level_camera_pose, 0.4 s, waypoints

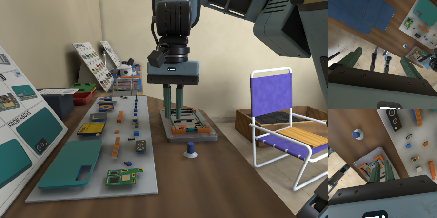R 21 171 518, 0 100 0, -98 0 21, 13. L 93 -58 236, 0 100 0, -35 0 94, 110. Base. Camera 226, 0 30 96, 100 1 0
R505543380500600500402500521013 L523485309500600500465500594110 B500500500

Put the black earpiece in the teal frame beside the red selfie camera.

R498543377500600500421500561013
